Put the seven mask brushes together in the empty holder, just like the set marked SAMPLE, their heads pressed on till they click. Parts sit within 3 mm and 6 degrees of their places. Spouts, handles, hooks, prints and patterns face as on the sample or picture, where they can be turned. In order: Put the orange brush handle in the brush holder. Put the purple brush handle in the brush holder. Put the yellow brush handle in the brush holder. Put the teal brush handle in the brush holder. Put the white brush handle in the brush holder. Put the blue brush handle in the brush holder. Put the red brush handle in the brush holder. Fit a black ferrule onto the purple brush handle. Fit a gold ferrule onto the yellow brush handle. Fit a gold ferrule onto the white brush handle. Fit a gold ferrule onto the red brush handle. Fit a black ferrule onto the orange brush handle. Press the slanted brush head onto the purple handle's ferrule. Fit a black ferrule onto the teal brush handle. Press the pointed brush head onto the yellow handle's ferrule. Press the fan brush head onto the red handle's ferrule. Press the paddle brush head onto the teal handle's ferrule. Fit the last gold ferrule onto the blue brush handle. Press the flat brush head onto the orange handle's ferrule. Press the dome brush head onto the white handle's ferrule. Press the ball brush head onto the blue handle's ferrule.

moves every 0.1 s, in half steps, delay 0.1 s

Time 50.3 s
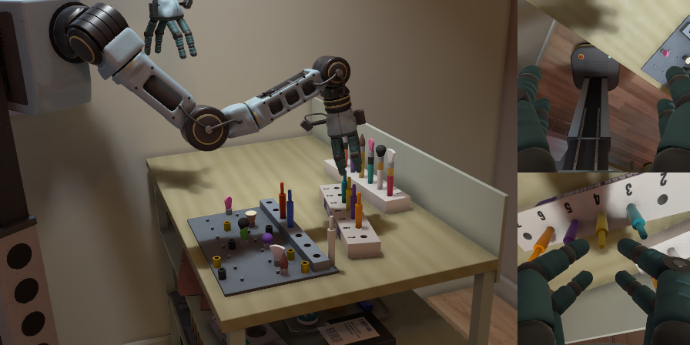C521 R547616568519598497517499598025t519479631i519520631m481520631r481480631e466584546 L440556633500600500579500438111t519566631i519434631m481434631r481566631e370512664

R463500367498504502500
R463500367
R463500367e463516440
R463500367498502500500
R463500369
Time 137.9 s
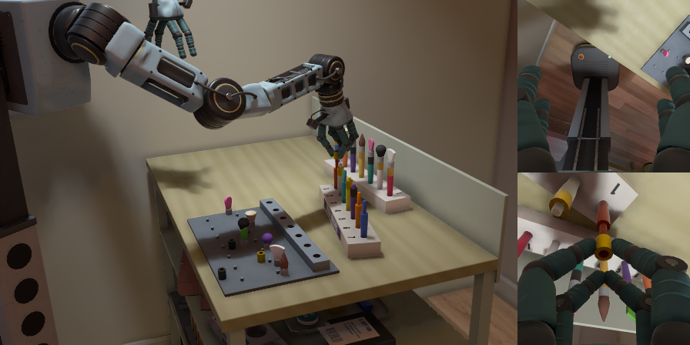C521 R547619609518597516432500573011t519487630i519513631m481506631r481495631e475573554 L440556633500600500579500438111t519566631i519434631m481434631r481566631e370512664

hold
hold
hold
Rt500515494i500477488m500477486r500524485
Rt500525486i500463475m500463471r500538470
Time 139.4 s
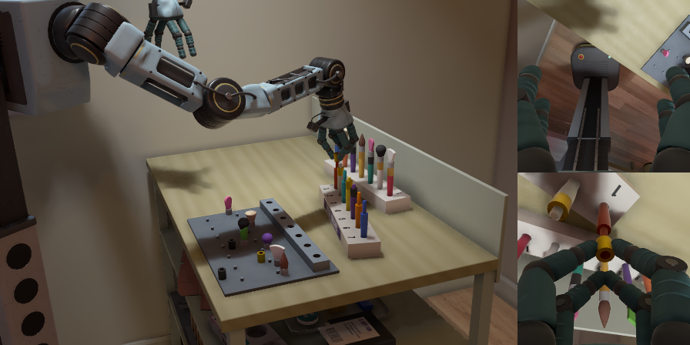C521 R547621608518597516432500573008t518489629i519513630m481505631r481496631e475573554 L440556633500600500579500438111t519566631i519434631m481434631r481566631e371512664

R498526500
R498528500
R500530500
R500530500
hold
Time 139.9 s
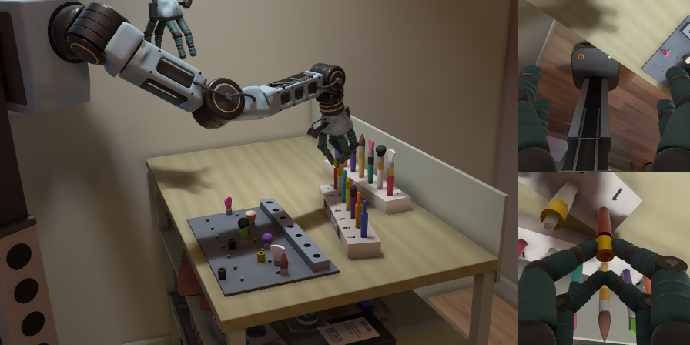C521 R547625608518597516432500573008t518489629i519513630m481505631r481496631e475573555 L440556633500600500579500438111t519566631i519434631m481434631r481566631e371512664

hold
R498510498
R498506498
hold
R498506498
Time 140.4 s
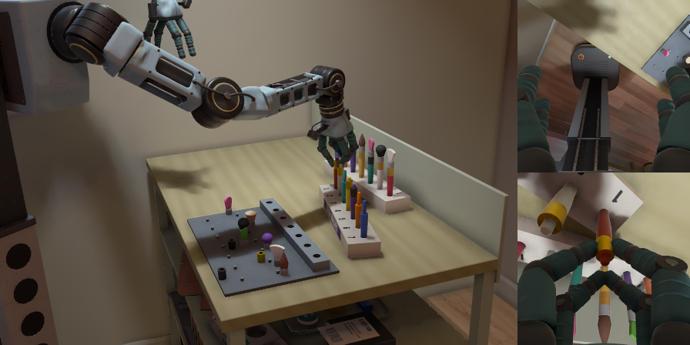C521 R547626608518597516432500573008t518489629i519513630m481505631r481496631e475573555 L439556633500600500579500438111t519566631i519434631m481434631r481566631e371512664

Rt501529482i499455461
hold
hold
Ri499455461
R498500500500500500500i499455461
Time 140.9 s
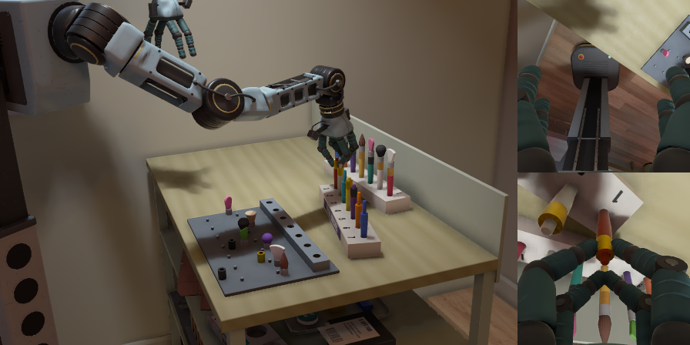C521 R547626608518597516432500573008t519489629i519513630m481505631r481496631e475574555 L440556633500600500579500438111t519566631i519434631m481434631r481566631e371512664

Ri499455461
Ri499455461
Ri499455461
Ri499455461
R496498498t500528483i499455461
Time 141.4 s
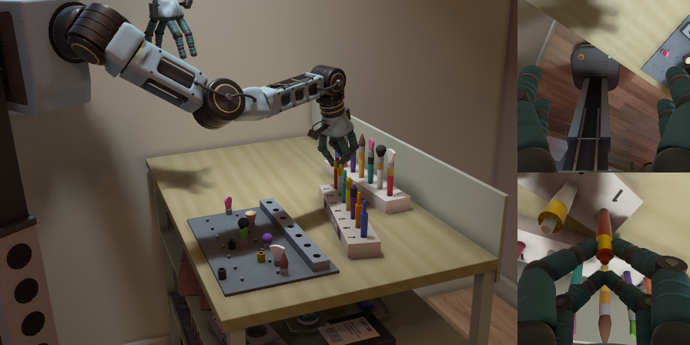C521 R547626608518597516432500573008t519489629i519513630m481505631r481496631e475573555 L440556633500600500579500438111t519566631i519434631m481434631r481566631e371512664

Rr500542457
Ri500455460m500459458
R498498500r500541457
R496498498m500460458r500540457
Rm500461459
R496498498m500462459r500539457
Rm500462460r500538458
Rm500463460r500537459
Rt500516493i500473485m500481485r500519484
Rt500500499i500501500m500507501r500493501
Rt500498500i500502500m500510502r500490502
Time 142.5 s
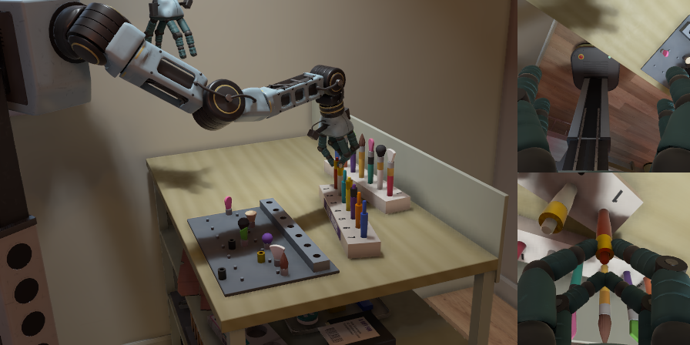C521 R547626608518597516432500573008t519489629i519513630m481506628r481496628e474574554 L440556633500600500579500438111t519566631i519434631m481434631r481566631e370512664

Rt500496500i500504500m500512502r500489502
Rt500493501i500506500m500514502r500484502
Rt500491501i500507500r500487501
Rt500495501i500503500r500491501
Rt500499501m500503501
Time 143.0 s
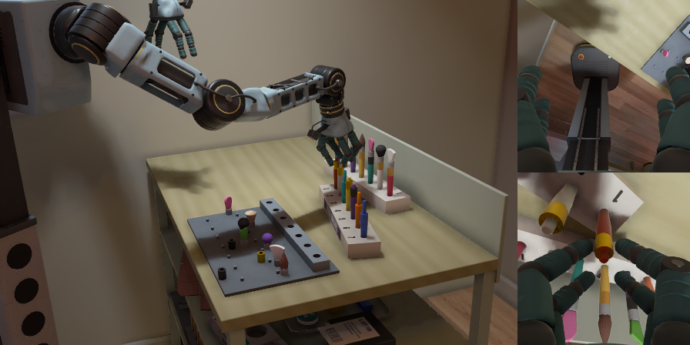C521 R547626608518597516432500573022t519481630i519520631m481520630r481481630e474574554 L440556633500600500579500438111t519566631i519434631m481434631r481566631e370512664

R496488500m500501501r500499501
R496472498
R489456487500502500500m500499500r500501500
R476446468500506500500
R457454442500510500500m500498500r500502500
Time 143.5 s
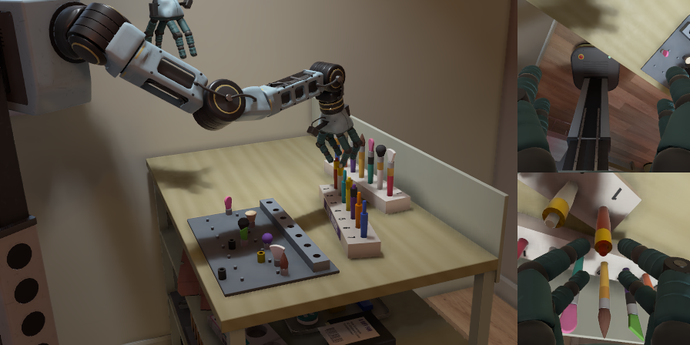C521 R547623608518597516432500573025t519480631i519521631m481523631r481477631e475574554 L440556634500600500579500438111t519566631i519434631m481434631r481566631e370512664

R441472418500514500500
R426494397500516500500
R419508390500518500500
R417514386500518500500m500499500r500501500e434544391
R417516384498518502500e426538397
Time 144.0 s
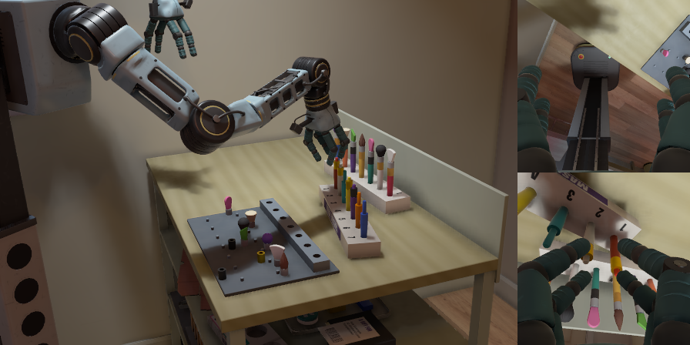C521 R536618593520597515439500579024t519480631i519521631m481521631r481479631e468582535 L440556633500600500579500438111t519566631i519434631m481434631r481566631e370512664

R417518384498518502500
R417520384498518502500
R417520384498520500500
R417520382498520500500
R417520382498520500500e389508428
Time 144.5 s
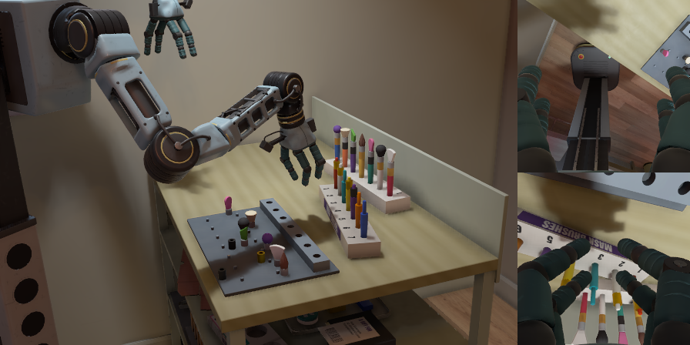C521 R520622571522597513449500586024t519480631i519521631m481521631r481479631e452589515 L440556633500600500579500438111t519566631i519434631m481434631r481566631e370512664

R417520382498520502500e384504436
R417520382498520502500e379496445
R417520382498520502500e376488451
R417520382498518500500e373480458
R417520382498520500500
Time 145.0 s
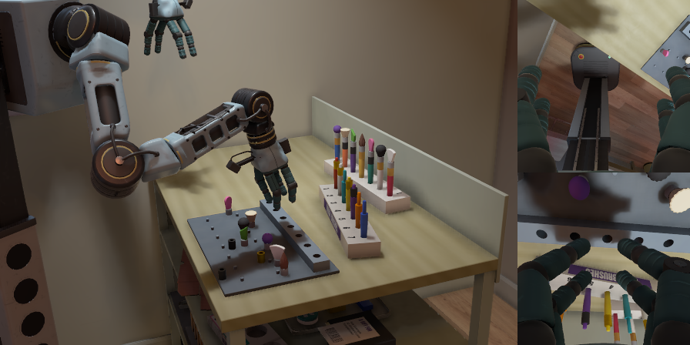C521 R505626548523597510461500592024t519480631i519521631m481521631r481479631e429589502 L440556633500600500579500438111t519566631i519434631m481434631r481566631e370512664

R417520382498520500500
R417520384498520500500
R419520386498518500500
R421518390498518500500e387468515
R429516401498516500500e403482531
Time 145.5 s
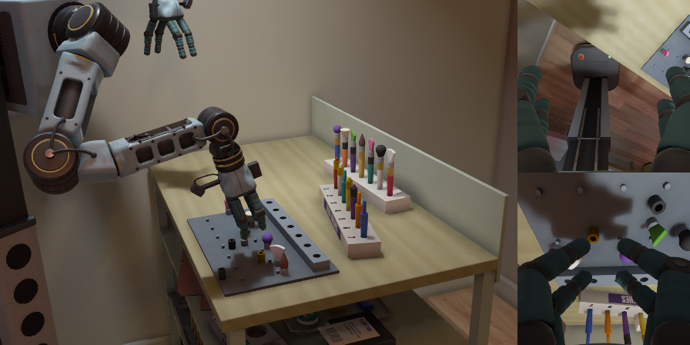C521 R489631525524597507473500596024t519480631i519521631m481521631r481479631e403582497 L440556633500600500579500438111t519566631i519434631m481434631r481566631e371512664

R441512420498514500500e423488533
R457510442498510500500e450488522
R474506467
hold
hold
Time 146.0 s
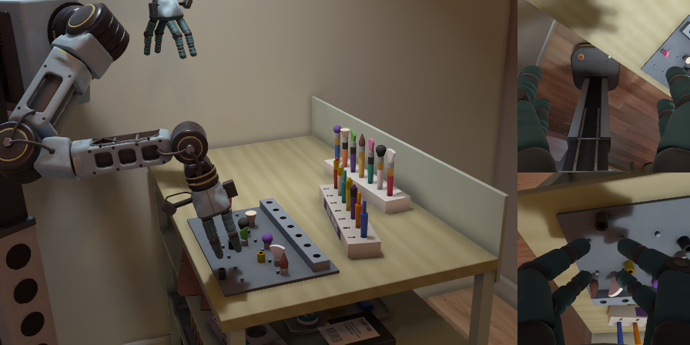C521 R478633510524597504481500598024t519480631i519521631m481521631r481479631e389579501 L440556633500600500579500438111t519566631i519434631m481434631r481566631e371512664

hold
hold
R502512502
R509526505
R509544505502498500500
R504556504
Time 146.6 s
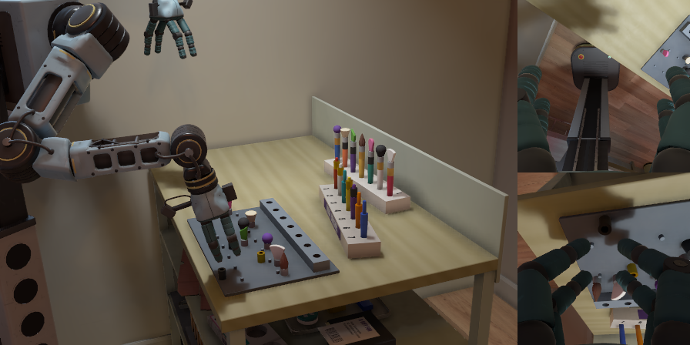C521 R478635510524597504482501598024t519480631i519521631m481521631r481479631e389579502 L440556633500600500579500438111t519566631i519434631m481434631r481566631e371512664

R500556500
R498548500500500500500
R496530500
hold
hold
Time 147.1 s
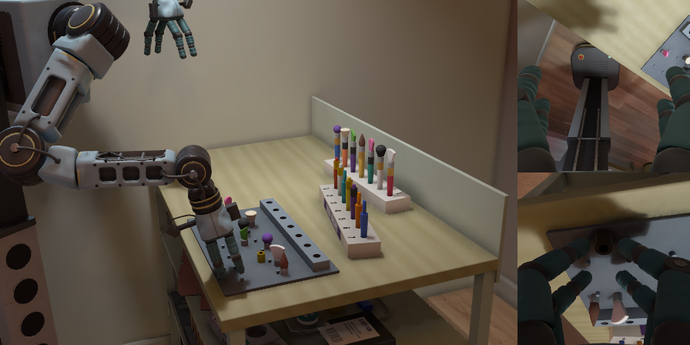C521 R479645510524597505481500598024t519480631i519521631m481521631r481479631e390581503 L440556633500600500579500438111t519566631i519434631m481434631r481566631e371512664

hold
R498500498
hold
Rt500505500i500496500m500496500r500505500
R498498500
Rt500505500i500496500m500496500r500505500
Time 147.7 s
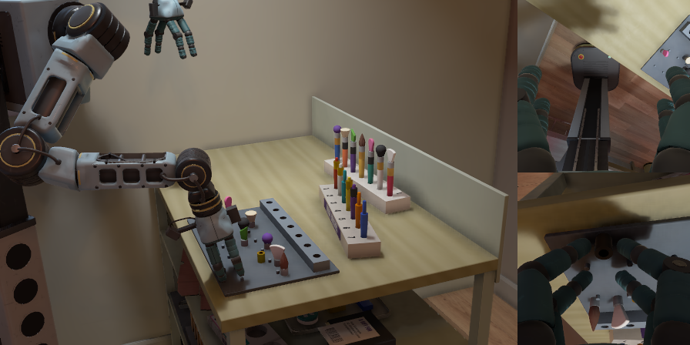C521 R479646510524597505481500598021t519482631i519519631m481519631r481481631e390582503 L440556633500600500579500438111t519566631i519434631m481434631r481566631e371512664

Rt500505500i500496500m500496500r500505500
Rt500505500i500496500m500496500r500505500
Rt500505500i500496500m500496500r500505500
Rt500499500i500501500m500496500r500505500
Rm500496500r500505500
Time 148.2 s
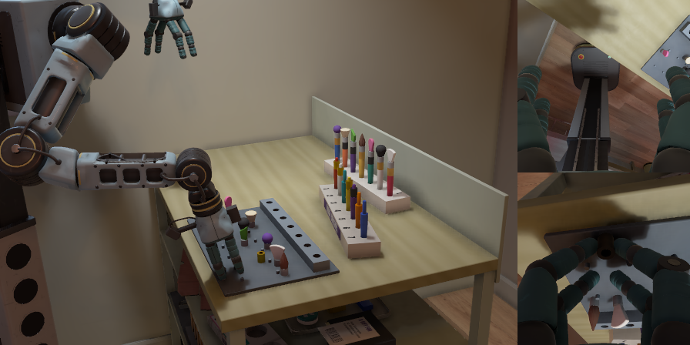C521 R479646510524597505481500598013t519488632i519516631m481513631r481488631e390582503 L440556633500600500579500438111t519566631i519434631m481434631r481566631e371512664

Rm500496500r500505500
Rm500496500r500505500
Rm500496500r500504500
Rm500496500
Rt500501500i500499500m500499500
Rt500505498i500494498m500495497r500507497
